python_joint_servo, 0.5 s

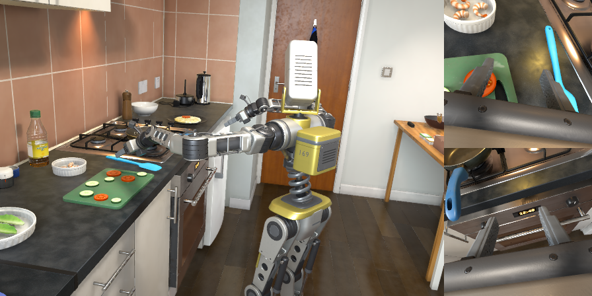R joints 94 49 -88 115 -123 50 48, 540 -87 151, 70 44 -56, 53 -85 0, 60. L joints 111 87 -116 97 -122 36 41, 537 527 92, 81 18 -56, 22 -98 0, 69. Torso joints 482. Base. Camera -889 1332 618, 69 -67 -29, -68 -73 6
right.servo_j([1.646, 0.854, -1.530, 2.006, -2.143, 0.864, 0.830])
right.gripper.move(0.060)
left.servo_j([1.933, 1.525, -2.018, 1.699, -2.138, 0.623, 0.712])
left.gripper.move(0.069)
torso.move(0.482)
base.move(0.000, 0.000, 0.000)

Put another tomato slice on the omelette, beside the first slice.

left.servo_j([1.878, 1.583, -2.012, 1.607, -2.133, 0.554, 0.683])
